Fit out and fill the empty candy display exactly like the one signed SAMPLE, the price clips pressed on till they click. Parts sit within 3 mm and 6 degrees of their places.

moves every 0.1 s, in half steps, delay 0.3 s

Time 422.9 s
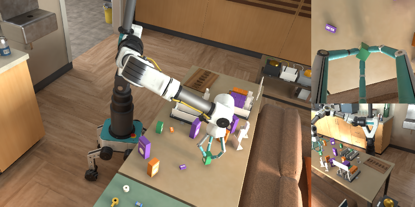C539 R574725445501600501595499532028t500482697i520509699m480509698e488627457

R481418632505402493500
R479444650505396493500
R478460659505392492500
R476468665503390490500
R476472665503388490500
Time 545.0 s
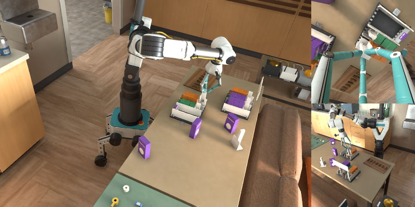C539 R583707540498599515409491541007t500493697i509506698m491505698e503622495

R494502497
R496500496
R498502500
R498504504498500502500
R501508510494500505500
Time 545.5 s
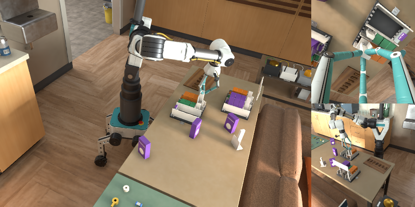C539 R581710540497599515409491540007t500493697i509506698m491506698e502623494

R504514516487500507500
R506522521483500508500
R507530525483500508500t500511496i472491487
R504534522486500505500
R501536514
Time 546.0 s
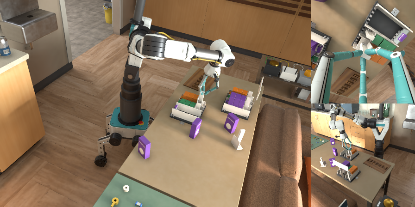C539 R581712541494599512409490541007t500493697i509506698m491506698e507619497

R499534508
R498532504498500500500
R498524502t500510497m528491487
R500516502
Rt500505499i485495495m515496495
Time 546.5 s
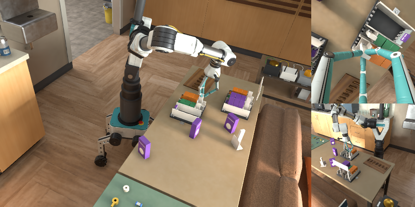C539 R582719543491600504410490542007t500493697i509506698m491506698e514616501

Rt500500499i500500501m500500501
Rt500499500i501500500m499500500
Rt500498500i501501500m499500500
Rt500498500i501501499m499501499
Rt500497500i502501500m498501500
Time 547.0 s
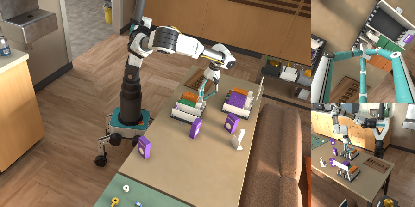C539 R582721543491600504410490542009t500492698i511507699m489506699e515616501

R498496502t500493501i504503500m495503500
Rt500493501i504502500m496503500
Rt500494501m497502500
Rt500497501
hold
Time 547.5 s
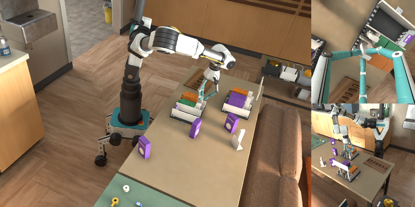C539 R582722543491600504410490542020t500486698i514509699m485508699e515617501

Ri501500501
hold
Rt500499500
Rm500500501
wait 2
R502482500
R509464493500496500500t500498500i502501500m498501500
R533444469500478496500t500492500i507504500m493504500
R561436442501456494500t500487500i511507500m488507500
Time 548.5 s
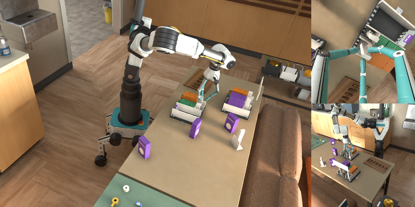C539 R582721543491600504410490542026t500480700i517510700m483510700e515616501

R588444415501434492500t500484500i514508500m486508500
R606458397501420490500t500484500i515509500m485509500
R613474386499410488500t500488500i511507500m489506500
R617484384499406488500
R613498386497410488500
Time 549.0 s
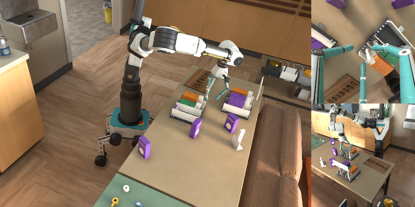C539 R594711532494600503401493514064t500461700i533519700m467519700e517617501

R606512395497418490500
R580526420497438492500
R553534448497460494500
R526528475
R509516491498492496500
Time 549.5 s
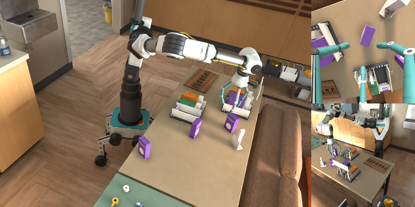C539 R616712510499600501409499459077t500455700i539523700m461522700e528624503

hold
hold
hold
R498512502
R498524502e507522493
